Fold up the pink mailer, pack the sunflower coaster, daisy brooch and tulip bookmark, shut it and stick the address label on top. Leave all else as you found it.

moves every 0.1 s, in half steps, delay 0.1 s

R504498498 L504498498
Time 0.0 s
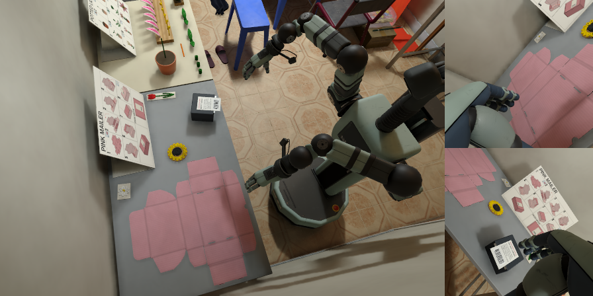C566 R544719432501600500406500467081t513490603i518589604m503590605r489590602e610659400 L541726318500600500594500534081t513510603i518411604m503411605r489410602e628668302

Lm500501500
Li498500500m500516499r500509501
Li496500500m500537488r500536496
Li496500500m501548468r502554473
Li497500500m502537463r502546457
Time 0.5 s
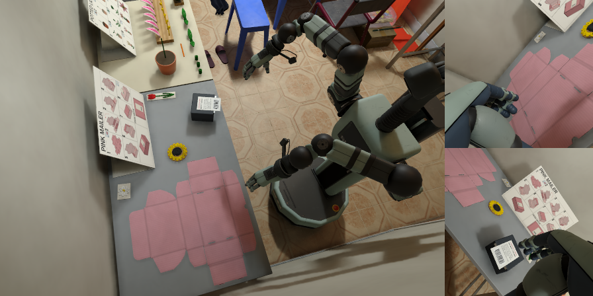C566 R544719432501600500406501467081t513490603i518589604m503590605r489590602e610659400 L541726317501600500594499534074t513510603i515411604m503436600r489432602e628667302

Lm502517472r502523461
Lr501505479
Lm500502494
Lm500501495r500500496
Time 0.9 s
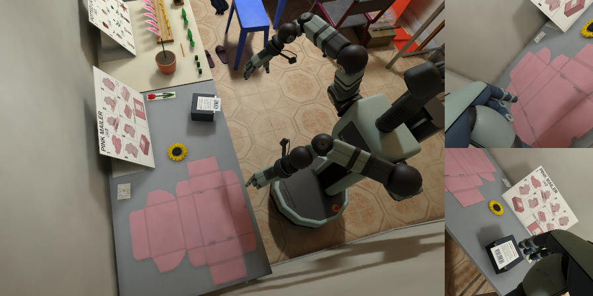C566 R544719432501600500406501467081t513490603i518589604m503590605r489590602e610659400 L541726317501600500594499533061t513510603i513411604m505463566r491467560e628667302

Rm500499500 Lr500499496
Ri498500500m500484499r500491501
Ri496500500m500463488r500464495
Ri496500500m501452468r502446473
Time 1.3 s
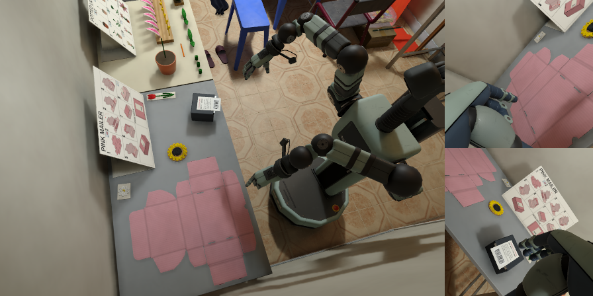C566 R544719432501600500406501467081t513490603i517589604m503581605r489585603e610659400 L541726317501600500594499533061t513511603i513411604m505464562r492466556e628667302

Ri497500500m502463463r502455456
Rm502482472r502478459
Rr501496477
Rm500498494
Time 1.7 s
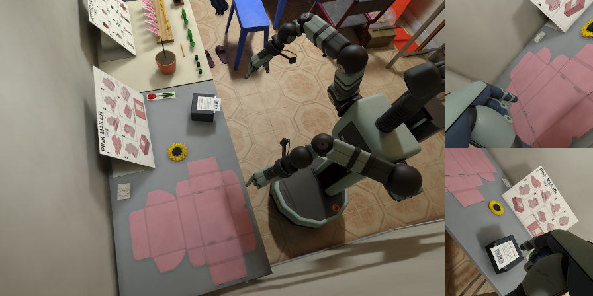C566 R544719432501600500406501467061t513490603i513589604m505537568r491533560e610659400 L541726317501600500594499533061t513511603i513411604m505464562r492466555e628667302

Rm500500496r500500497
R502494499m500500496 L502496499
R502486499e497488499 L502486499e496488502
R502472499m500500499e496472500 L502472499e497474499
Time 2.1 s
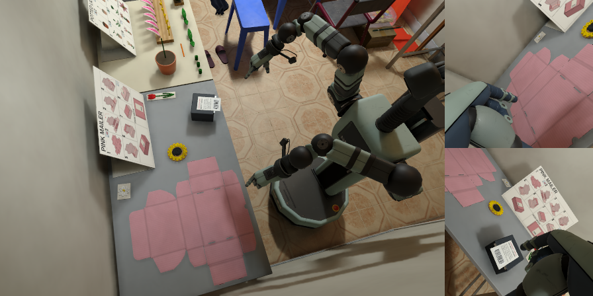C566 R544718432501600500406501467061t513489603i513589604m505536563r491534556e611659400 L541725317501600500594499533061t513511603i513411604m505464562r492466555e628667302

R504460500e497460499 L504458500e497462499
R504450500e500458500 L504450500e499458503
R504446498e501456502 L504448498e500456504
R502448499e501456502 L504450498e499458503
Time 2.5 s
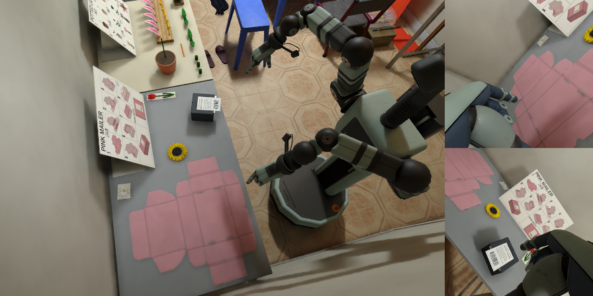C566 R544710432501600500406501467061t513489603i513589604m505536562r491534555e611651400 L541717318501600500594499533061t513511603i513411604m505464562r492466555e628660302

R502454499e498458501 L502454499e498460501
R502456499e497460499 L502458499e496460502
R504458498e497460499 L502460499e496460500
R504458498e497458499 L504458498e497460499
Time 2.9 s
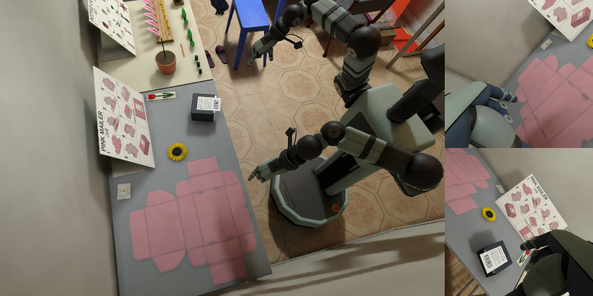C566 R544699432501600500406501467061t513489603i513589604m505536562r491534555e611642400 L541706318501600500594499533061t513511603i513411604m505464562r492466555e629650303

R504456498e498458501 L504456498e497460499
R504456498e497460499 L504456498e498460501
R502458499e496460500 L504458498e498462501
R502460499e496460500 L502460499e496462502
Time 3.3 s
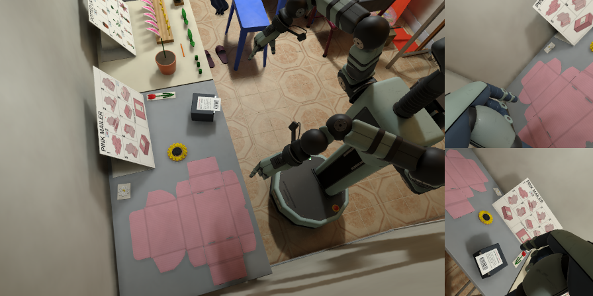C566 R544691432501600500406501467061t513489603i513589604m505536562r491534555e611633400 L541698318501600500594499533061t513511603i513411604m505464562r492466555e629641302

R502460499e497460499 L502460499e496462500
R504464498e495460498 L504464498e495462498
R504474498e492468497 L504474498e496468495
hold
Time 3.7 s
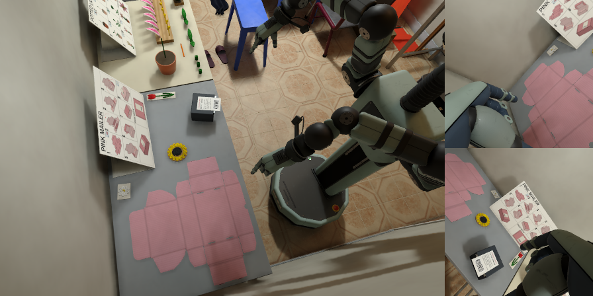C566 R544683432501600500406501467061t513489603i513589604m505536562r491534555e611624400 L541690318501600500594499534061t513511603i513411604m505464562r492466555e628633302

hold
hold
hold
hold
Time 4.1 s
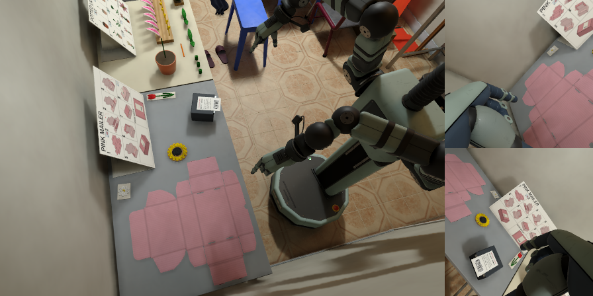C566 R544682432501600500406501467061t513489603i513589604m505536562r491534555e610622400 L541689317501600500594499533061t513511603i513411604m505464562r492466555e628631302

hold
L504498500e507490516
Le517482532
Le520480539
Le518484540
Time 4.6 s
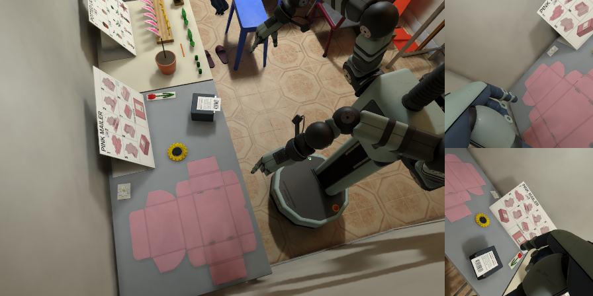C566 R544682432501600500406501467061t513489603i513589604m505536562r491534555e610622400 L541689318501600500594499533061t513511603i513411604m505464562r492466555e630628305

L502498499e515486544
Le513490544
Le511492543
hold
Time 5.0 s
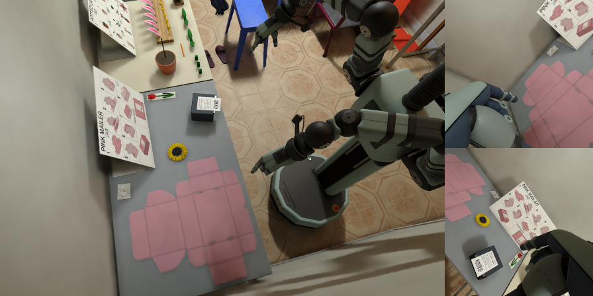C566 R544682432501600500406501467061t513489603i513589604m505536562r491534555e610622400 L541689318501600500594499534061t513511603i513411604m505464562r492466555e634625314

Le502500514
hold
hold
hold
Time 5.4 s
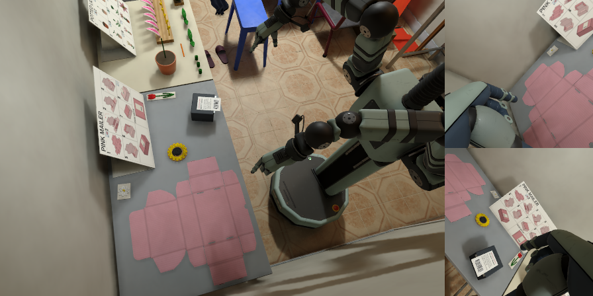C566 R544682432501600500406501467061t513489603i513589604m505536562r491534555e610622400 L541689318501600500594499534061t513511603i513411604m505464562r492466555e636624319

L504498498
Re513492510
Re524486515
R501510488t500503501i500497501 L513508490t500497501i500503501
R492540462501502497500t500506501i500494501 L529530472501498497500t500494501i500506501
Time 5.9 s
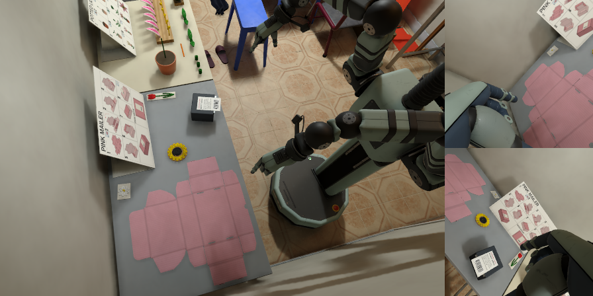C566 R544682432501600500406501467061t513489603i513589604m505536562r491534555e613620401 L541689318501600500594499534061t513511603i513411604m505464562r492466555e636624319

R484562439502504495500t500509500i499491499 L539548454502498495500t500491500i500509499
R480570430502506495500t500510495i500490494 L542556446502498495500t500490495i500510494
R481570432t500511490i500490490 L543556450502496495500t500489490i500510490
R483572437501504497500t500511487i500490488e487520466 L546554455504496494500t500489487i500510488
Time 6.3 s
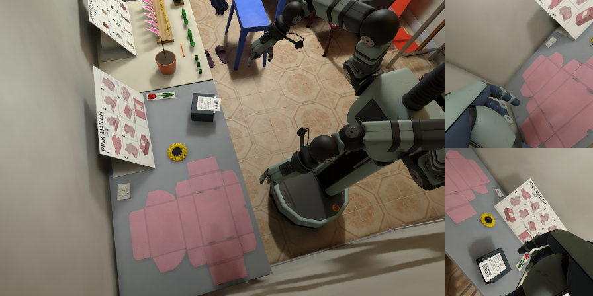C566 R541693422504600501405504470046t513499604i513578603m505536562r491534555e610624393 L548698310503600501594496535046t513501604i513422603m505464562r492466555e638623313

R486570440502506495500t500509492i500494495e499508483 L547552457503498492500t500491492i499506495
R489568437502506495500t500512499i501489498m500500499r500500499e500504491 L546552455501498493500t500488499i501511498m500500499r500500499
R492568433500504496500t500499499i500500498m500501500r501500500e498504495 L545554454502496495500t500501499i500500498m500499500r500500501
R496568432500504496500t500501498i500502499r500500501e492506497 L544554452502496495500t500499498i500499499r500500501
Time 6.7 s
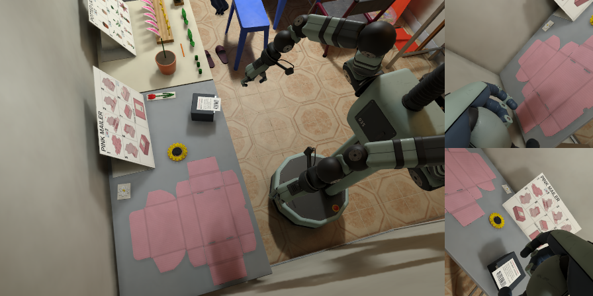C566 R537709408508600502404508473029t513511593i513568594m505536562r491534555e608627388 L558710301508600503593491537029t513489593i513432594m505464562r492466555e639623306

R503566429502506495500t500497497i500503498m500500501r500500501e492506497 L542554453502498495500t500504497i500497498m500500501
R512564429502506495500t500500498e494504496 L543554454502498495500t500500498i500499499
R523560428502506495500i500499499e495504498 L546554455501496493500r500500499
R534554430501506493500e497504497 L546554455501496493500
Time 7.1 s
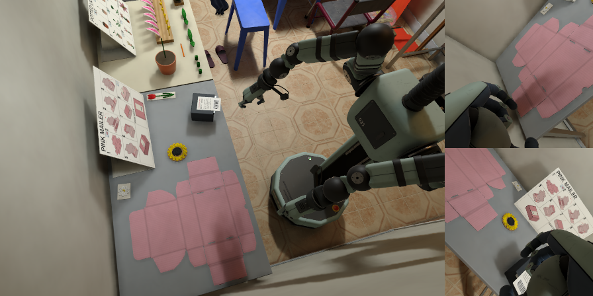C566 R538724393512599502403512477029t513511591i513568592m505537563r492534556e607628387 L567722291512599506591487538029t513489591i513432592m505463562r492466556e639625298

R543550430501508493500e497502497 L543554454502498495500
R550546430503508492500e495502498 L543554454502498495500
R548540435501506493500e490504502 L540550458502496495500
R543534448502504495500e485506505 L535542465502496495500
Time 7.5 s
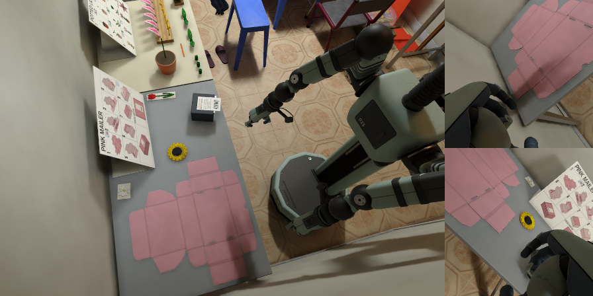C566 R547735378518598503403518482028t513511591i513568592m505536563r492534556e607628387 L576734281517598507590482540029t513489591i513432592m505464563r492466555e638628289

R530524465501504497500e485506505 L525528478
R515510485
hold
L502498504
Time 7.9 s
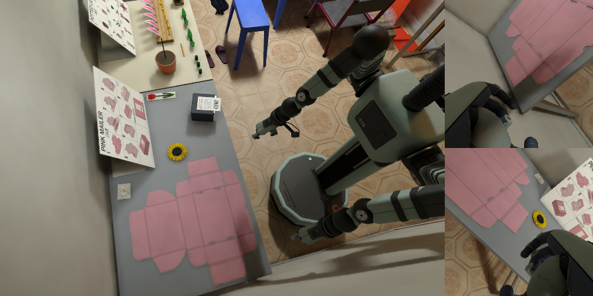C566 R553740369520598503403520485028t513511591i513568592m505536563r492534556e605629387 L582740276519598509589479541029t513489591i513432592m505464563r492466555e638631284

hold
hold
hold
L501496502
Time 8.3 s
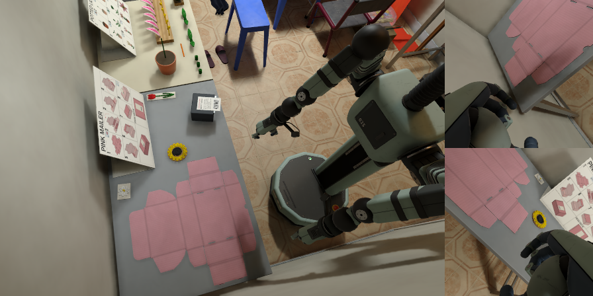C566 R553740370520598503403520485028t513511591i513568592m505536563r492534556e605629387 L582740276519598509589479541029t513489591i513432592m505464563r492466555e638631284

R502498504
hold
hold
hold
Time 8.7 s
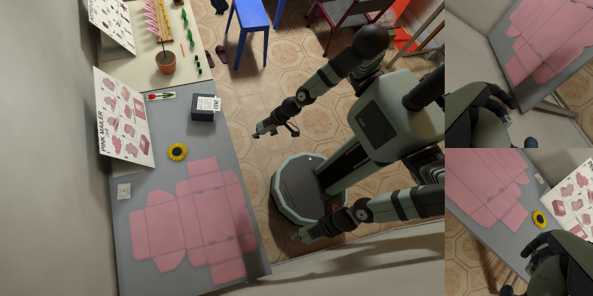C566 R553740370520598503403520485028t513511591i513568592m505536563r492534556e605629387 L582740276519598509589479541029t513489591i513432592m505464563r492466555e638631284

hold
Le488496518
Le481494535
Le483496532
hold
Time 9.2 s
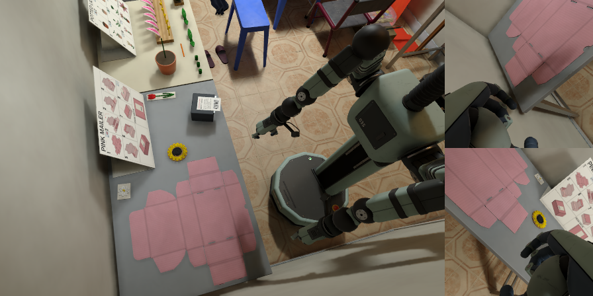C566 R553740370520598503403520485028t513511591i513568592m505536563r492534556e605629387 L581740276519598509589479541029t513489591i513432592m505464563r492466555e636630288

hold
hold
B501500500
B507501499
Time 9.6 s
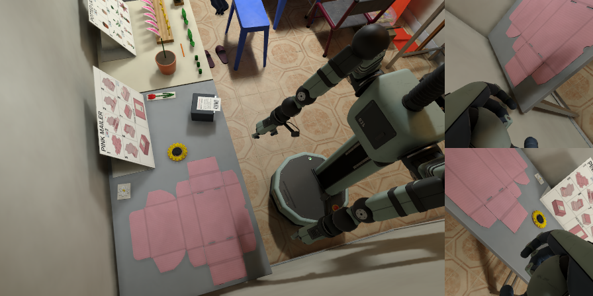C566 R553740370520598503403520485028t513511591i513568592m505536563r492534556e605629387 L582740276519598509589479542029t513489591i513432592m505464563r492466555e636630290

B516503498
B527506496
L495504498 B536508495
B543509494
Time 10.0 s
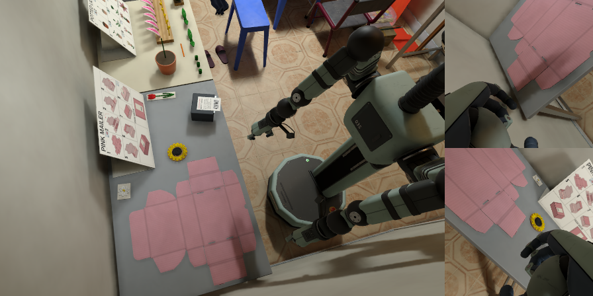C566 R548740368520598503403520486028t513511591i513568592m505536563r492534556e599629385 L576739274518598508589480541029t513489591i513432592m505464563r492466555e629630287

B548509494
B550510493
B550510493
B548510493
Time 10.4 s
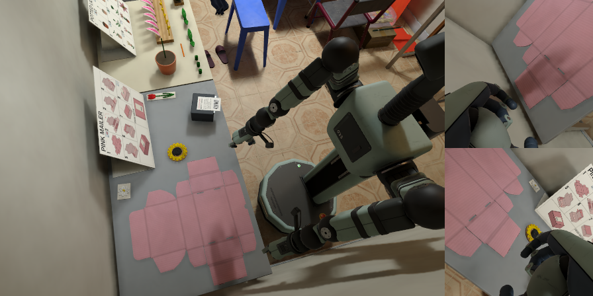C566 R529740359520598503403521487028t513511591i513568592m505536563r492534556e582629376 L556740265519598508590479539029t513489591i513432592m505464563r492466555e610630277

B545509494
B538507495
B530506496
B520504497
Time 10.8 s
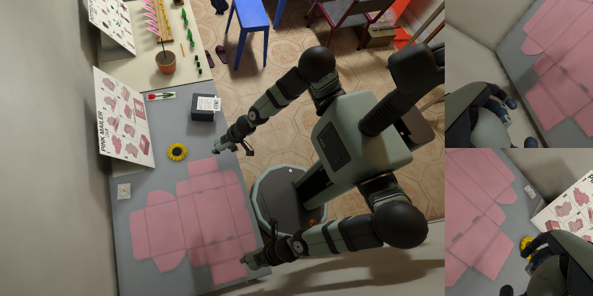C566 R512740352520598503403521489028t513511591i513568592m505536563r492534556e566629368 L537740257519598508590479538029t513489591i513432592m505464563r492466555e592630269

B510502498
hold
hold
hold
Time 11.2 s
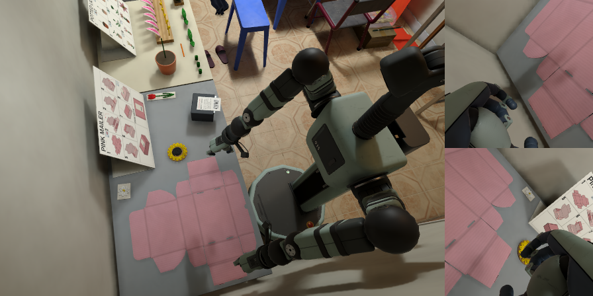C566 R508740350520598502403520490028t513511591i513568592m505536563r492534556e561628365 L532740255519598508591479537029t513489591i513432592m505464563r492466555e587629266

hold
hold
hold
hold
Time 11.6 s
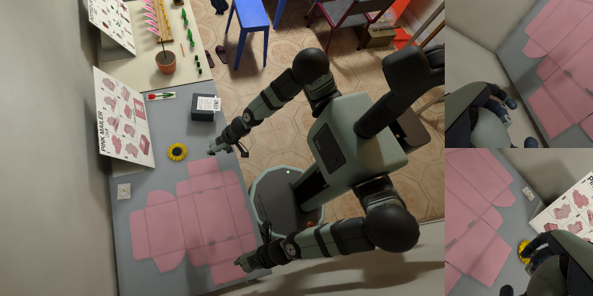C566 R508740350520598502403521490028t513511591i513568592m505536563r492534556e561629365 L532740255519598508591479537029t513489591i513432592m505464563r492466555e586630266

hold
R517534503500508500500e468518506 L517534508500492500500
R529572500500514500500e439536505 L527572512500484500500
R532590499500518500500e435552487 L531590515500482500500
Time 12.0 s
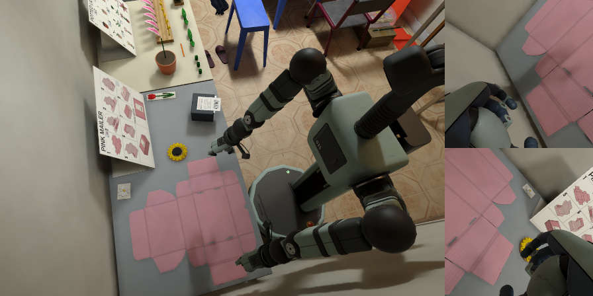C566 R510745351520598502402520493028t513511591i513568592m505536563r492534556e559630366 L534745256519598509589479541029t513489591i513432591m505464563r492466555e585631266

R533590501500518500500e440560479 L528588514500482500500
R538588501500518500500e440568483 L534586513500482500500
R538582501500516500500e443572484 L535582515500482500500
R531570501500514500500e452568486 L531570515501484502500
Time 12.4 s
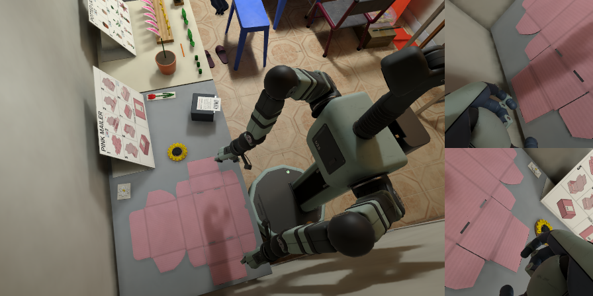C566 R517764350521598499402521506028t513511591i513568592m505536563r492534556e545642363 L540764259518598511583479552029t513489591i513432591m505464563r492466555e573642265

R523554503498512501500e463558490 L523554512501488502500
R514530502e479534496 L514530507500494500500
Re491514500
hold
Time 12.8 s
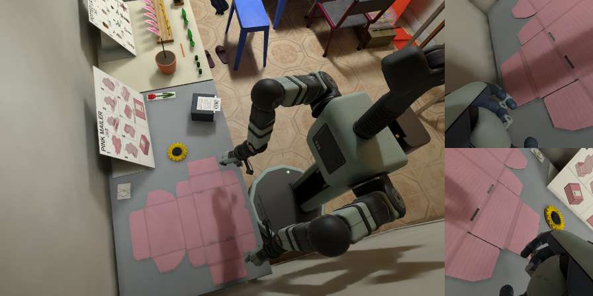C566 R521774350521598497403521513028t513511591i513568592m505536563r492534556e538653361 L544774260517598513579479558029t513489591i513432591m505464563r492466555e565652265

R503498501
R501504502 L503504501
R502526504 L502526504
R501548508 L501548508
